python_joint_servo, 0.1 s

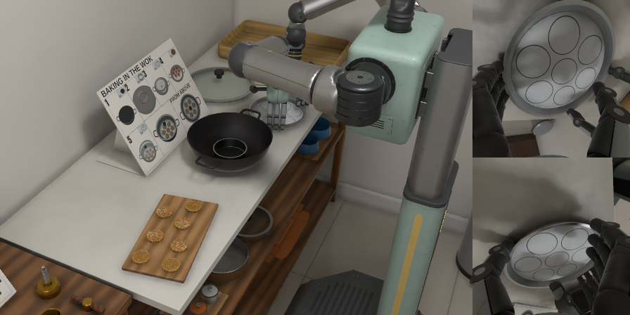R joints 100 64 -123 100 -61 16 -30, 455 -356 31, -10 27 -96, -90 39 21, 107, tips 0 -64 144, 23 60 146, 0 60 146, -23 60 146. L joints 88 -11 -108 81 -53 -8 -68, 459 -238 44, 13 -34 -93, 33 -87 36, 123, tips 0 69 145, 23 -69 146, 0 -71 145, -23 -69 146. Torso joints 747. Base. Camera -202 1440 1150, 35 -72 -59, -89 -45 1
right.servo_j([1.738, 1.124, -2.155, 1.745, -1.060, 0.282, -0.526])
right.gripper.move(0.107)
right.move_thumb(0.000, -0.064, 0.144)
right.move_index(0.023, 0.060, 0.146)
right.move_middle(0.000, 0.060, 0.146)
right.move_ring(-0.023, 0.060, 0.146)
left.servo_j([1.532, -0.191, -1.878, 1.411, -0.920, -0.136, -1.193])
left.gripper.move(0.123)
left.move_thumb(0.000, 0.069, 0.145)
left.move_index(0.023, -0.069, 0.146)
left.move_middle(0.000, -0.071, 0.145)
left.move_ring(-0.023, -0.069, 0.146)
torso.move(0.747)
base.move(0.000, 0.000, 0.000)

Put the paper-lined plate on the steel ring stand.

right.servo_j([1.739, 1.121, -2.153, 1.747, -1.062, 0.287, -0.529])
right.gripper.move(0.103)
right.move_thumb(0.000, -0.061, 0.144)
right.move_index(0.023, 0.059, 0.147)
right.move_middle(0.000, 0.059, 0.147)
right.move_ring(-0.023, 0.059, 0.147)
left.servo_j([1.534, -0.191, -1.876, 1.413, -0.918, -0.138, -1.191])
left.gripper.move(0.108)
left.move_thumb(0.000, 0.070, 0.145)
left.move_index(0.023, -0.068, 0.146)
left.move_middle(0.000, -0.066, 0.147)
left.move_ring(-0.023, -0.068, 0.147)
